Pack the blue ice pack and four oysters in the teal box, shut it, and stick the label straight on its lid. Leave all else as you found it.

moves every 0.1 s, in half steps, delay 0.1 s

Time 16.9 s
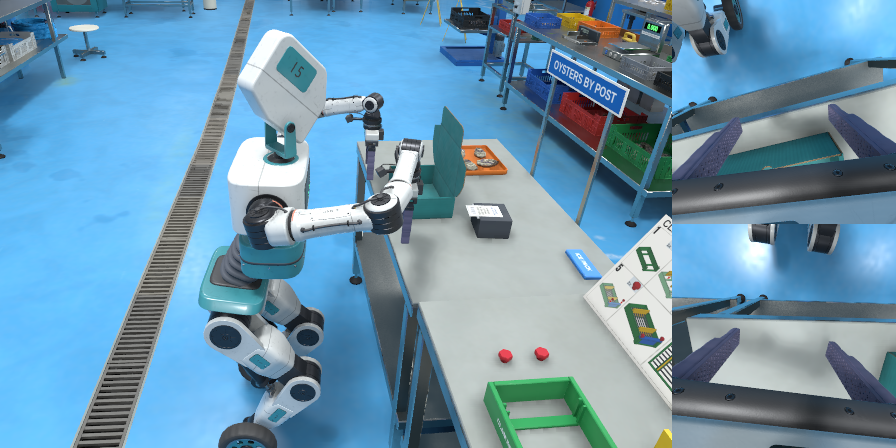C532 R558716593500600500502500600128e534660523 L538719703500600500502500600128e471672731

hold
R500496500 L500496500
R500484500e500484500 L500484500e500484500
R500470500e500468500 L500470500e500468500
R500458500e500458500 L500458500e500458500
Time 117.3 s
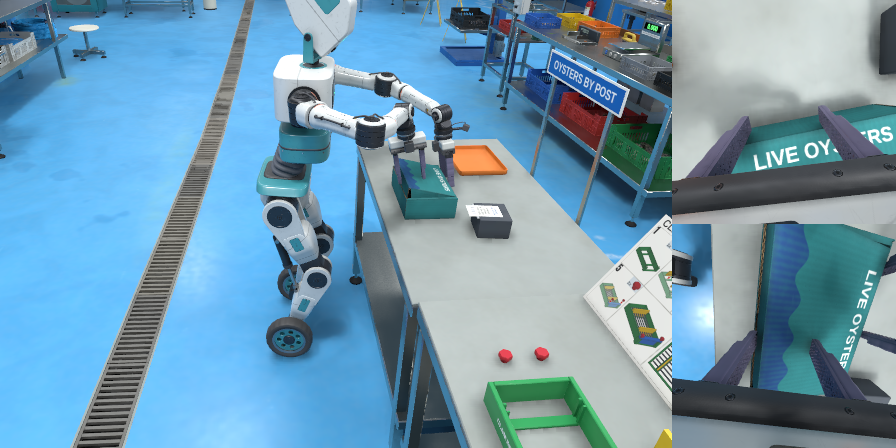C532 R576719685516599501598484509078e531646617 L615730706519597487506486401100e554655771

R491514499497500527500e521496522
R491514499498500524500
R493514498498500518500
R496512499499500509500
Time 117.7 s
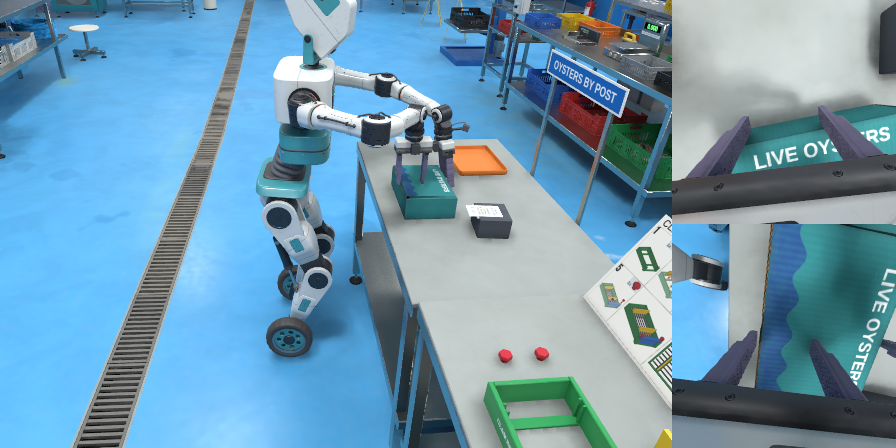C532 R575721685500600500600500509078e535646621 L615730706519597487505486401100e554656772

R496514499
R497512499499500503500
hold
hold
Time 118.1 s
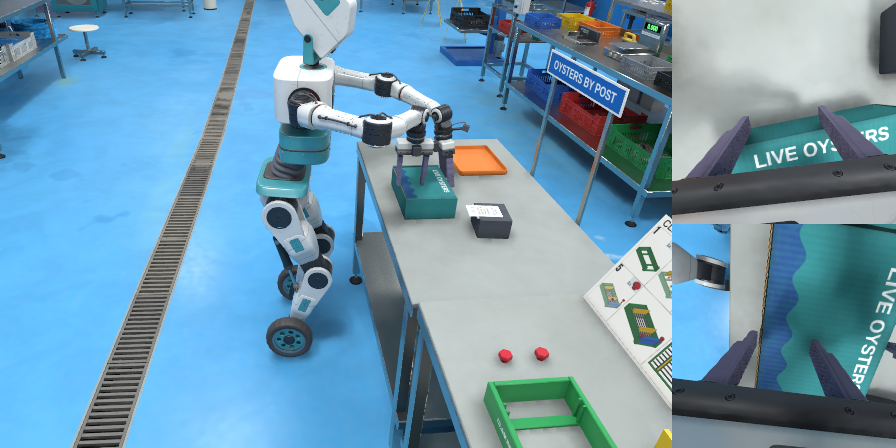C532 R575723685499600500600501509078e536647622 L615730706519597488505486401100e554656771

hold
R501480496500500500460 L505474509499502498500
R510456486500502494460 L510448522
R532454465499504479460 L509430550500506494500
R555470440500504464500 L504428575500510489500
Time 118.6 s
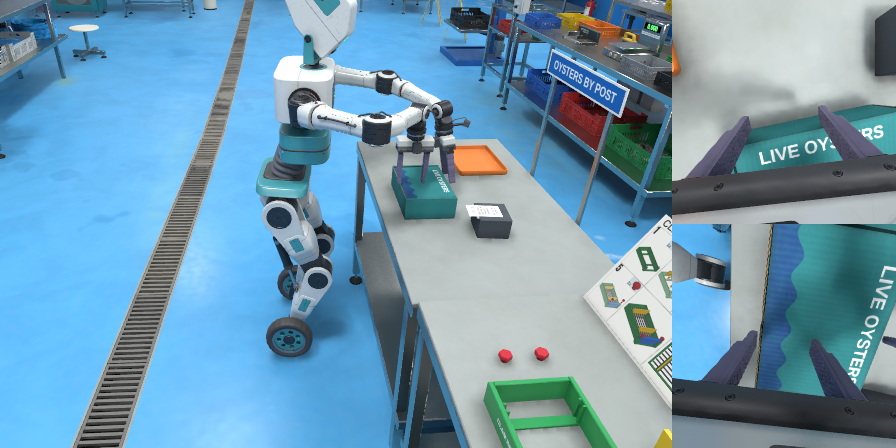C532 R577717682503600500600497508078e533644619 L616722709520597487504486401100e556650779

R573480420500506453460 L500430594500510487500
R581482407499506445477 L491438599500510487500
R584488402500506442500 L488442602499510485500
R584496404502506442500 L489444604499510485500
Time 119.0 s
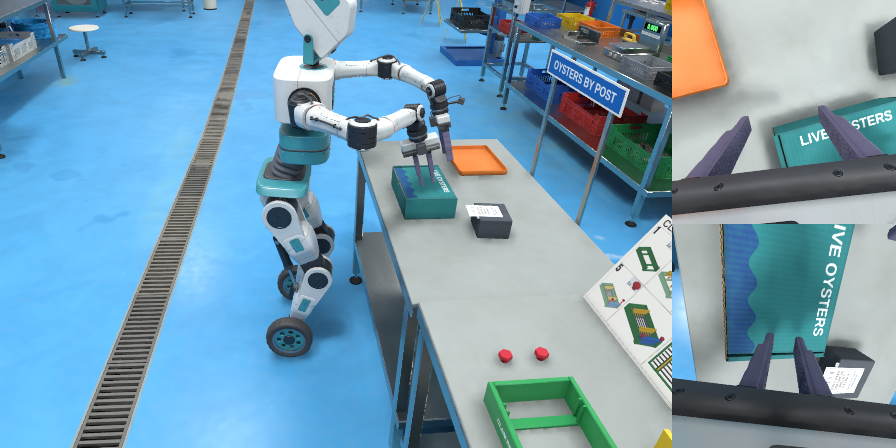C532 R593712664539592499592461504030e517646606 L615708729529594485494486401100e556642807

R583510406502506442500 L489444604501510485500
R576522415502504446500 L489444604503510484500
R558532443502502463500 L487442605500508483500
R539536473502502482500 L487440605500506483500
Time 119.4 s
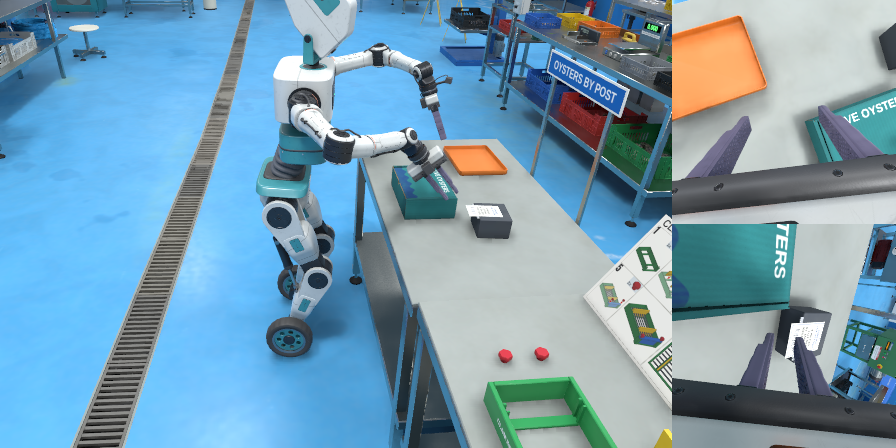C532 R608714647569572498572431500030e505652600 L613697749539590482486487402100e549638826

R521524493502500493500e508508504 L488438602502506482500
R506510500e505500502 L487440600502504482500
Re505496502 L485438599501504480500
L483438600501504478500
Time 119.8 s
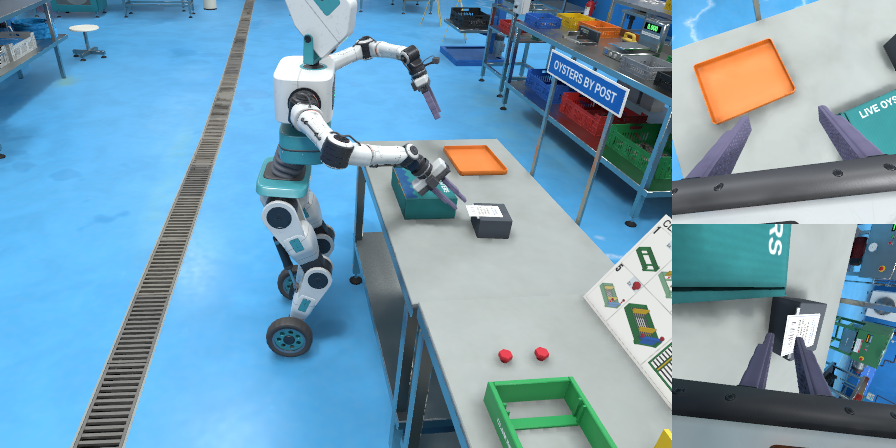C532 R614719643575566499566425499030e505654600 L610683771551584481480489403100e535637846

L483440600501502478500
L483440600501500478500
L481440600501500478500
L479442601501502478500
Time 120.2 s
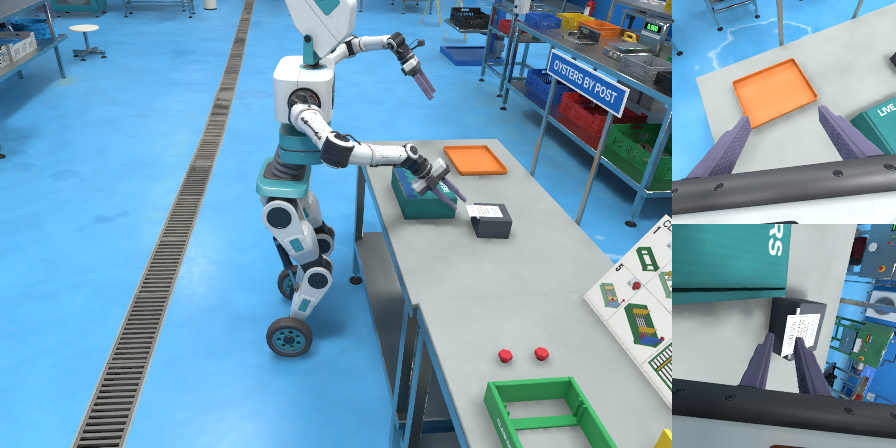C532 R613719643575566499566425499030e506654600 L606669793564574480477493403100e515639861

L479442601500500477500
L481444594502498476500
L485454576502500482500
L489468553502500487500
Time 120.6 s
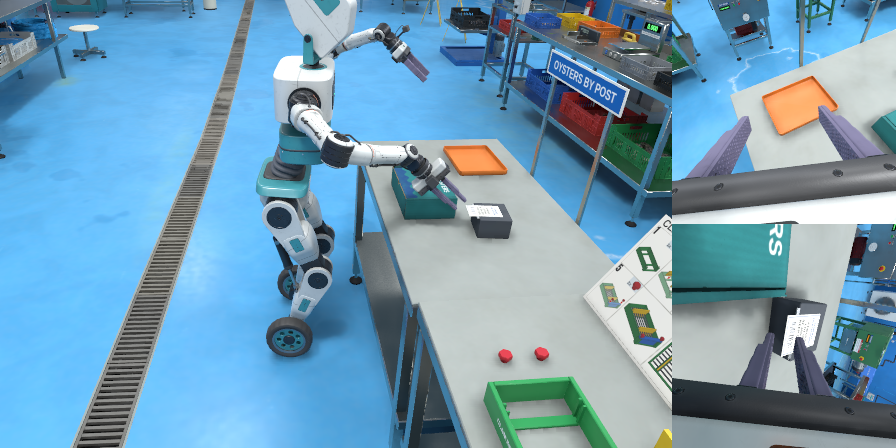C532 R613719643575566499566425499030e506654600 L602657815576562480476498403100e494645869

L495484527
L499496509
hold
hold
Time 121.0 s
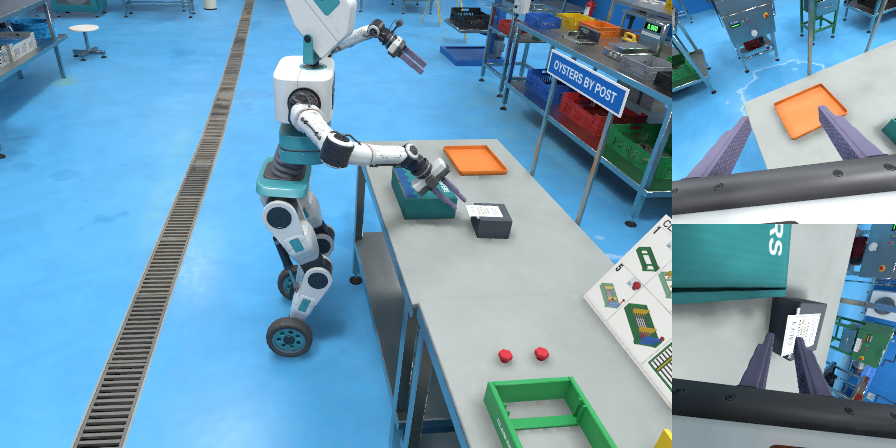C532 R613719643575566499566425499030e506654600 L600652822580557480476500403100e488647870

hold
hold
R516518496
R530534494500502500500
R535532496
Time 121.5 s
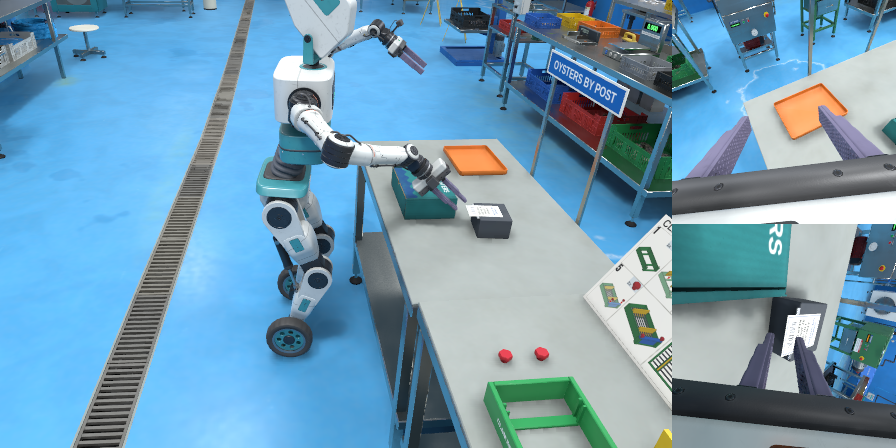C532 R616722643575566498566425499030e508655602 L600652822580557480476500403100e488647870

R535518496 L500500500
R535506498
R533500499
R523488500
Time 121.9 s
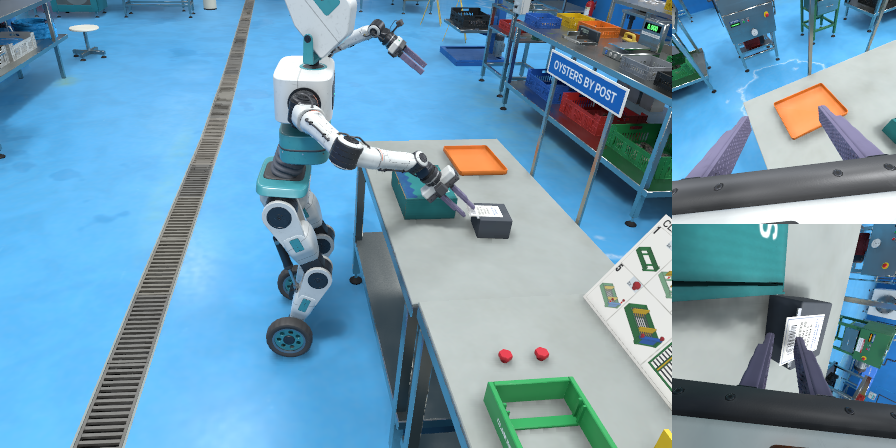C532 R622726642575566498566425499030e513656604 L600652822580557481476500403100e488647870

R511480500
R504484499
hold
R500500500
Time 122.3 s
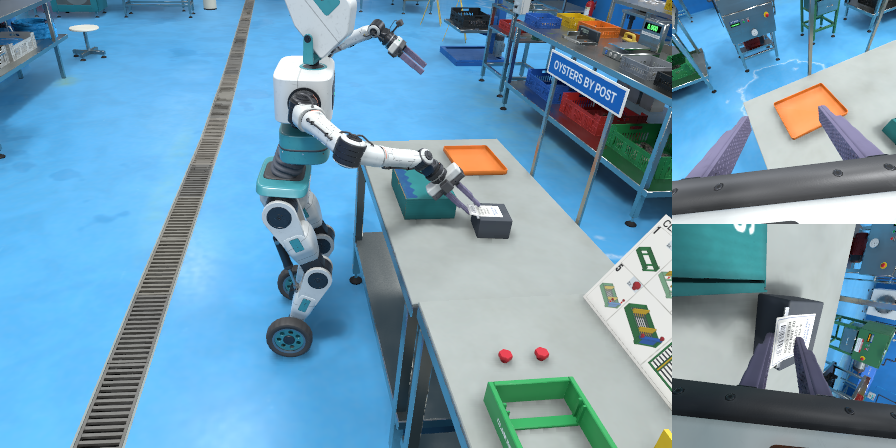C532 R626723642575566498566425499030e515656605 L600652822580557480476500403100e488647870

R500500500500500500470
hold
hold
hold
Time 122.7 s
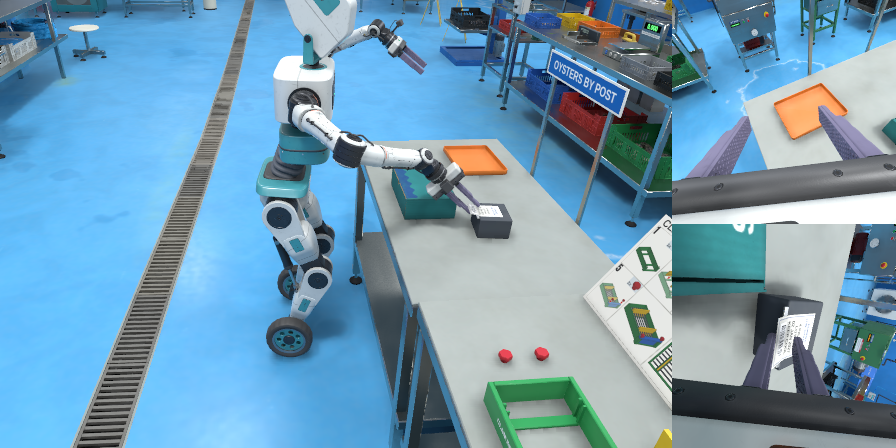C532 R625722642575566498566425499003e515656605 L600652822580557480476500403100e488647870

hold
hold
hold
R498510501
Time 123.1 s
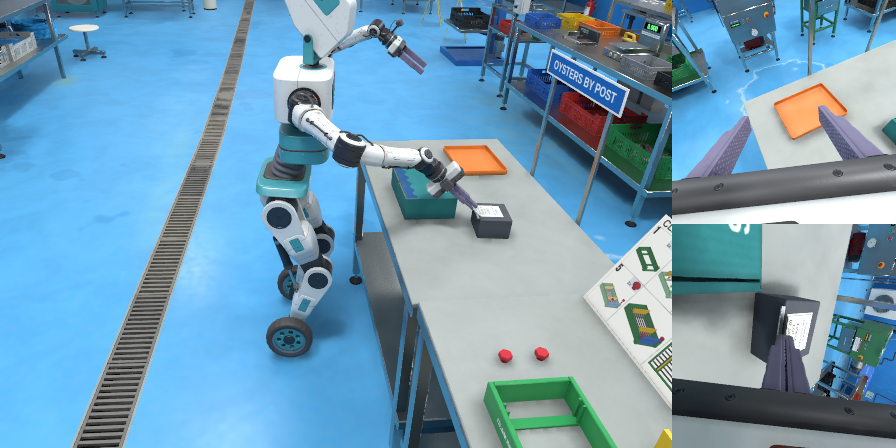C532 R626721642576565498565424499000e515655605 L600652822580557480476500403100e488647870

hold
hold
R498482501
R499450503
R498412513500498500500
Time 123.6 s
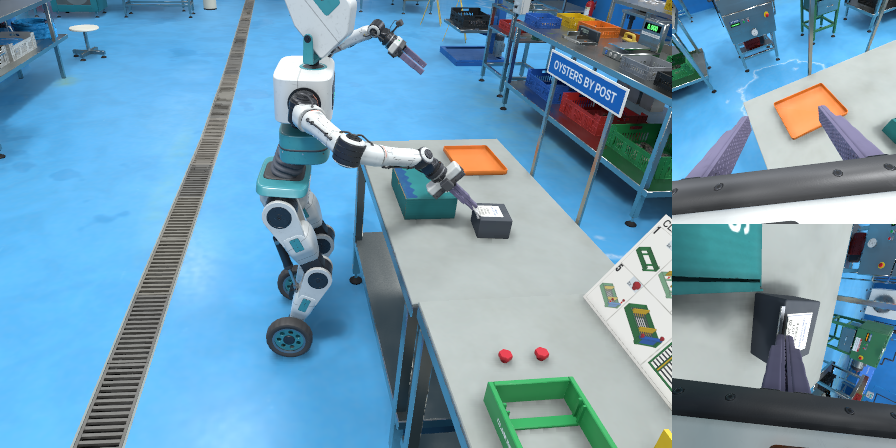C532 R626719642575566498566425499000e514654604 L600652822579557481476500403100e488647870

R498400529500494500500e500460500 Le499500498
R495420563499488503500
R492452596499482504500
R489478617501480504500
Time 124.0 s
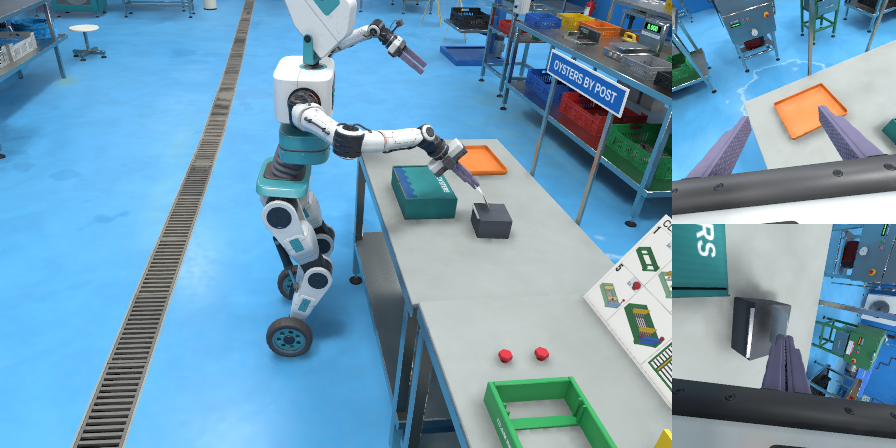C532 R625701652574567503567426503000e517647606 L600652822580557481476500403100e488647870

R485488624501478502500
R484490627500476500500e543492531
R484486627502476499500e545484537
R484482627502474499500
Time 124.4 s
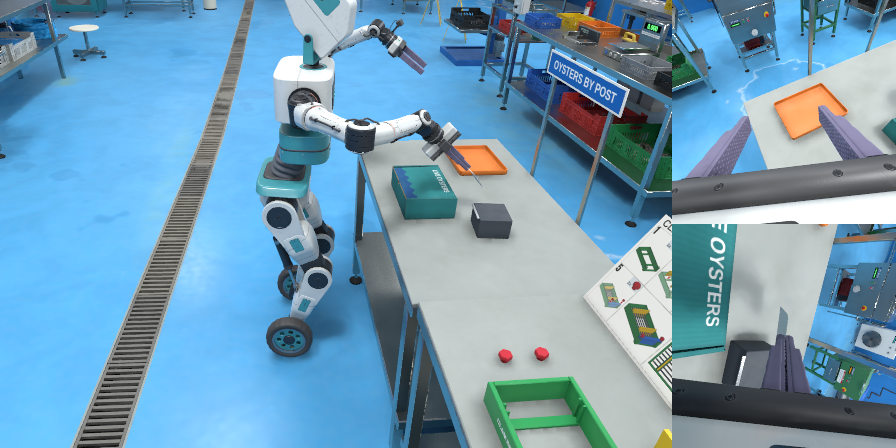C532 R622698676572568514566426513000e524646611 L600652822580557481476500403100e488647870

R484480625502474499500
R483480623502476499500
R483482619502478499500
R486486597501482497500e535490545
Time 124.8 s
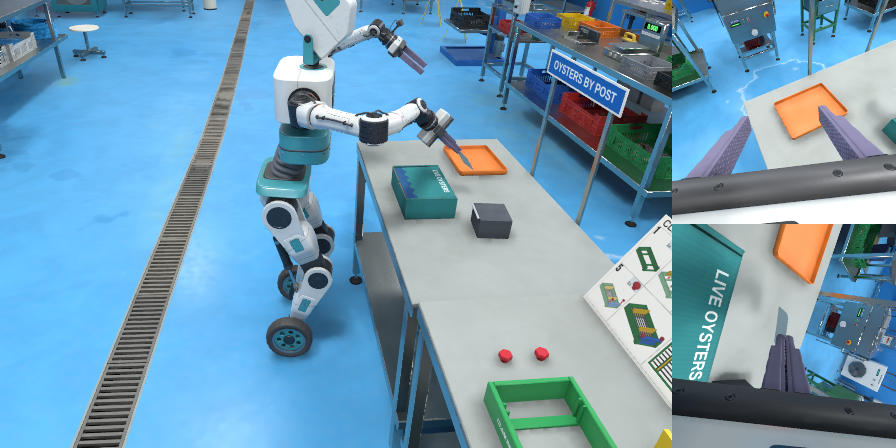C532 R619694703569567528563426524000e534644620 L600652822580557481476500403100e488647870

R490490567501486497500
R495494534
hold
hold
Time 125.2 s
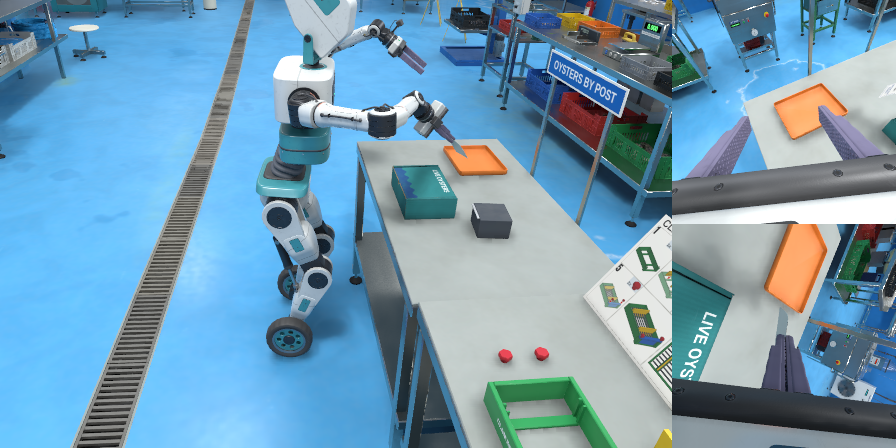C532 R616691719566566535559425530000e540642628 L600652822580557480476500403100e488647870

hold
R500500500
hold
B498500496
B491500484
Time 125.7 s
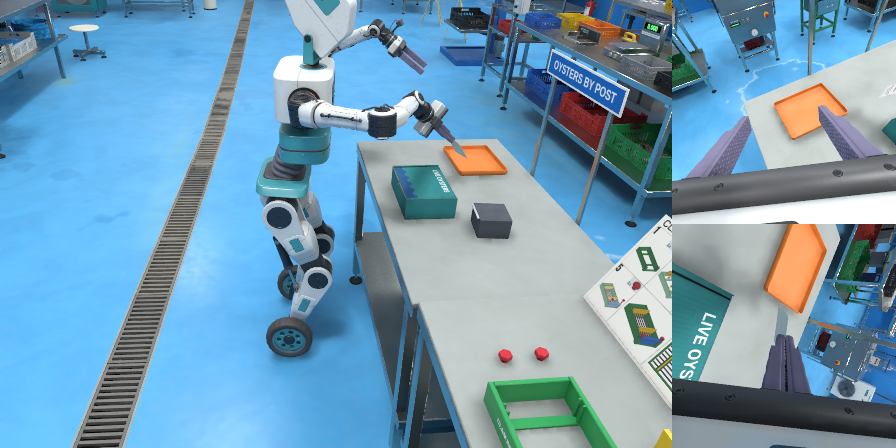C532 R616691719566566535559425530000e540642628 L600652822580557480476500403100e488647870

B480500468
R496498495 L497498497 B470501454
R496496495 L496496495 B464502443
B460503435
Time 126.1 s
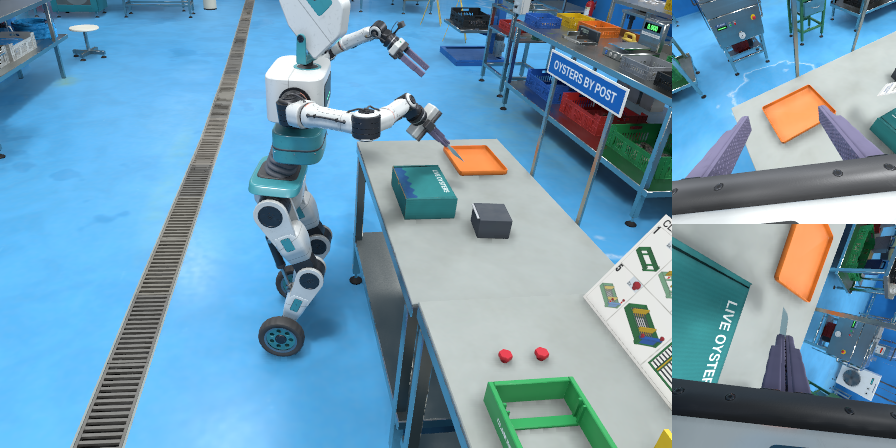C532 R604691703570566527562425523000e513642620 L600652808577557472466500406100e495647867

R500500500 L502500499 B458503432
B460502435
B464502442
B471501453
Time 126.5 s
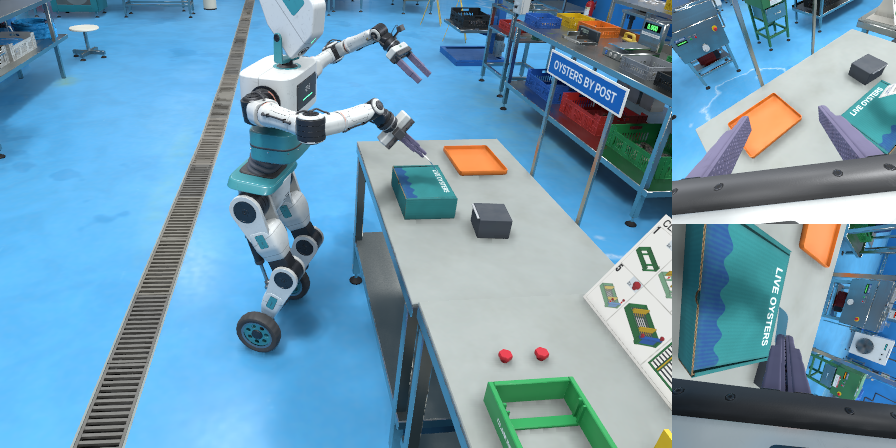C532 R578691678574566513565425510000e472642615 L594652781570557457448500415100e503646860

B480501466
R504502502 L501502502 B490501483
R504502502 L503502503
R504502504
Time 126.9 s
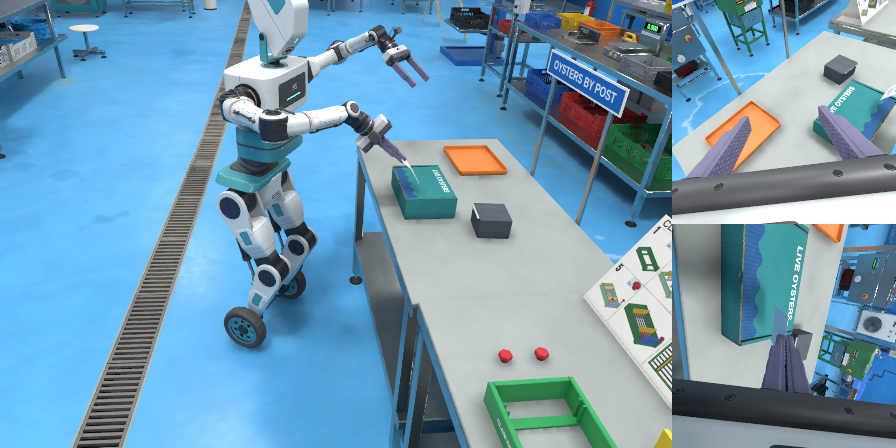C532 R565691669575566507566425505000e459642615 L590652771566557451441500420100e506647858

R501500501
hold
L499500501
hold
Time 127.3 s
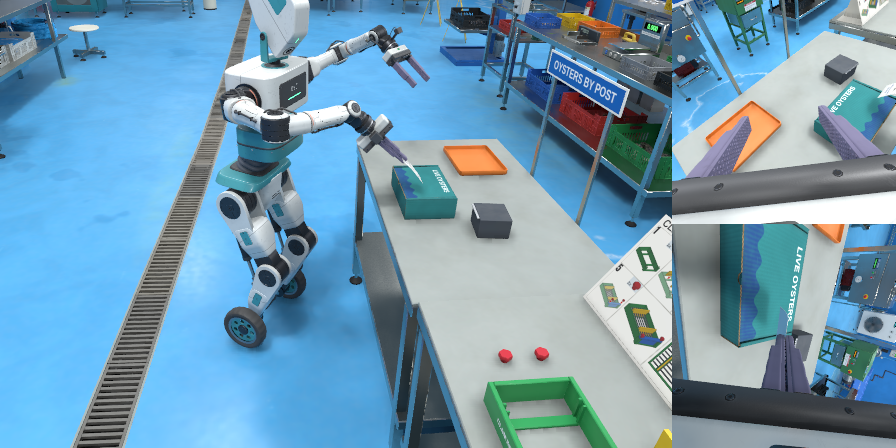C532 R566691670575566507566425505000e460642615 L591652772566557451441500420100e505647858

hold
R503500503 L500504497500500503460
R518502519 L501520480498498510460
R534504540 L502542458498494521460
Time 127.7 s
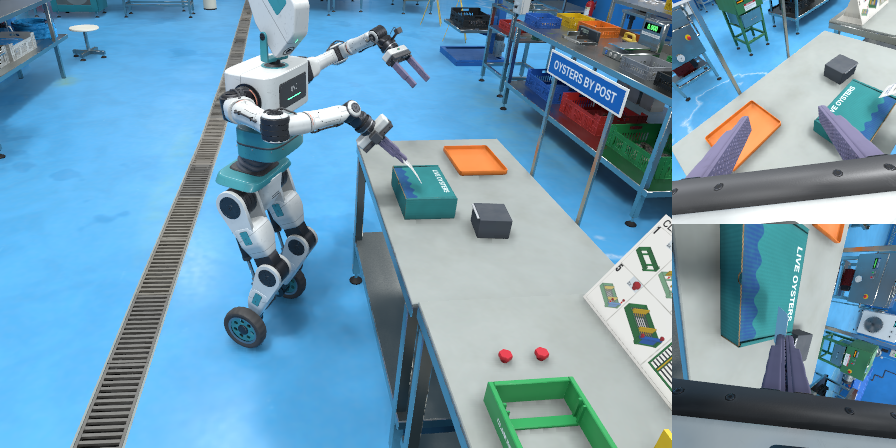C532 R566691670575566507566425505000e460642615 L590653772566558451441500420100e506647858

R554508562500500497500 L506564435496490534460
R566510575 L506578421494486541460
R562508574500500497500 L505584414495484542460
R551508562 L502586414497484544460
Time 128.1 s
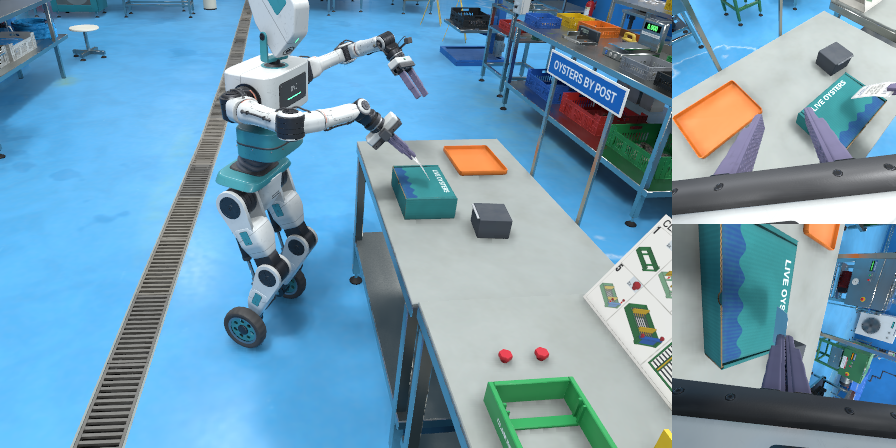C532 R578693685575565507565424505000e476644629 L591668756552572454451481415044e522643846

R532520538 L498584412497482541467e566488424
R516532518499498499500 L498584412498480540500e562494416
R505526506 L500580414500478538500
L497582414501476540500
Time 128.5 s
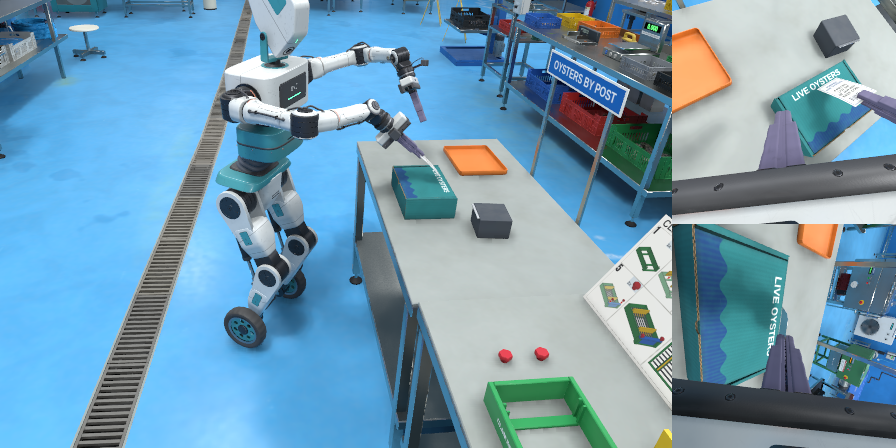C532 R585698692576565507565424506000e481648634 L592686737533585459472467410000e536642827

L497582416501474537500
L495578421504476534500
L496562436503480527500
L498542453502486517500
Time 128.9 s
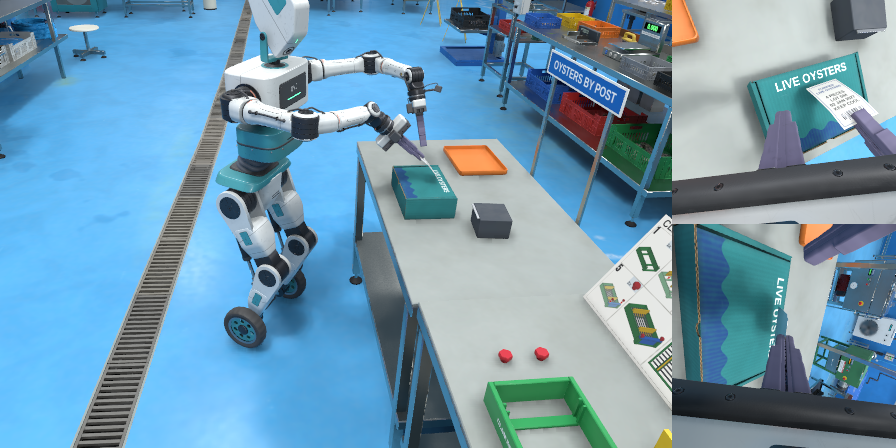C532 R585698692576565507564424506000e481648634 L591702721516592465496465406000e543645810

L498522477501492507500
hold
hold
hold
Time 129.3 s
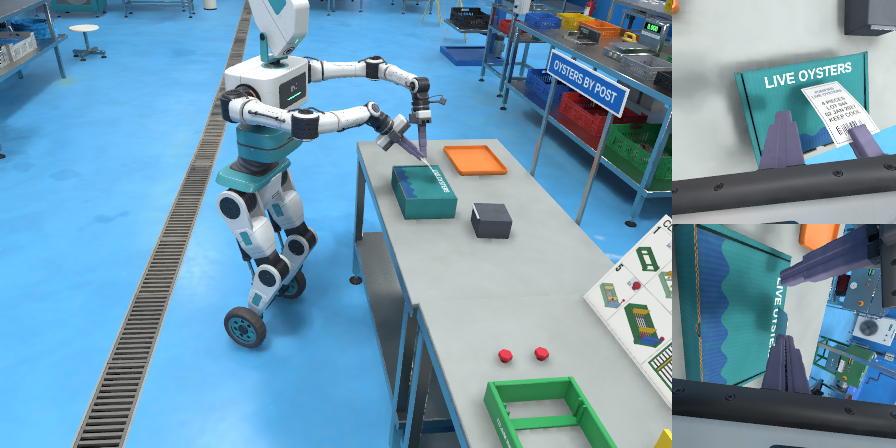C532 R585698692576565507564424506000e481648634 L590708715511594467505466406000e545647802

hold
hold
R497518500
R494536500500500497500e500516497 L500500497
R487540498 L497506481
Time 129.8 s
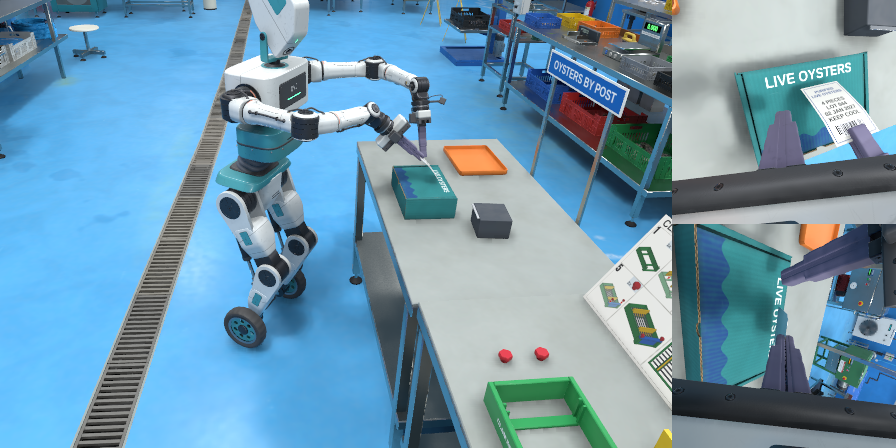C532 R584701692576565507564424506000e480649634 L590708715511594467505466406000e545647802

R479534498 L492512464
R476532498 L488516454
R477532499 L489518450
R480534499 L491518451
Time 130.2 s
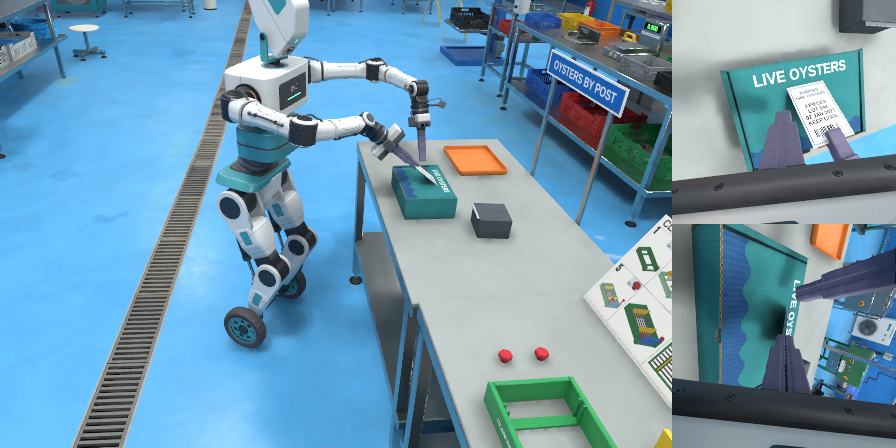C532 R581708692577564507563423506000e479653632 L589710708511594467505466406000e545648797

R485532498 L492518453500498500500
R490530498 L494518454
R493526501 L496520457
R496526501 L497520462
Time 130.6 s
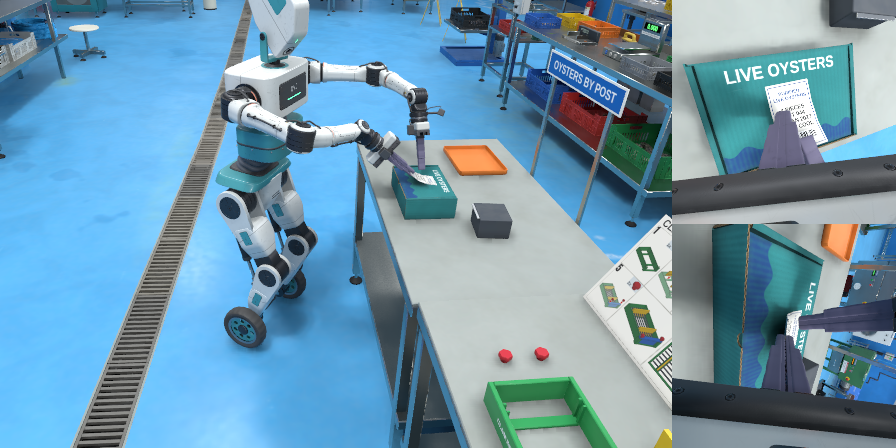C532 R577715691577564507563423506000e477657631 L587714698511594467506466406000e546650787

R497524500 L500516467
R499514499 L499508482
L500502494
L500500500
